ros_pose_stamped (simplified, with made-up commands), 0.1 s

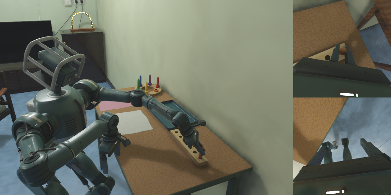R 388 -152 928, 0 0 -100, 0 -100 0, 110. L 751 122 871, 60 6 -79, 10 -99 1, 17. Base. Camera 770 -849 1613, -28 86 -43, 95 32 1
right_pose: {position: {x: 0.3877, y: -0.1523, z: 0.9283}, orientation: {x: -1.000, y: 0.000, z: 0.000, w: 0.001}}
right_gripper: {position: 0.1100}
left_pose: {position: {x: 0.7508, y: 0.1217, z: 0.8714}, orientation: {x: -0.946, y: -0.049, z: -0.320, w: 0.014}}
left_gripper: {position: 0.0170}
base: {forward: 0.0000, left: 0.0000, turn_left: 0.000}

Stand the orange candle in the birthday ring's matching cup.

left_pose: {position: {x: 0.7508, y: 0.1217, z: 0.8814}, orientation: {x: -0.946, y: -0.049, z: -0.321, w: 0.014}}
left_gripper: {position: 0.0111}
